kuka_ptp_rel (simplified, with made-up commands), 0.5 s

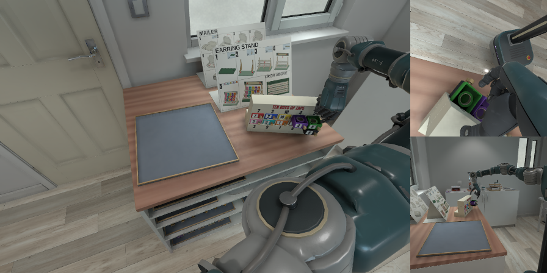R joints 64 117 -84 67 -74 87 -1, 107 -751 983, 29 -37 -88, -57 67 -47, 49, tips 15 3 124, 15 90 126, 6 44 74, -10 40 66, -21 39 60. Torso joints 701. Base. Head -50 48. Camera 100 -68 1421, 43 -51 -74, -77 -64 0

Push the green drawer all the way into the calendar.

PTP_REL {A1 0.82, A2 0.22, A3 -1.36, A4 -0.07, A5 1.93, A6 -1.62, A7 3.45}
GRIP(48.3)
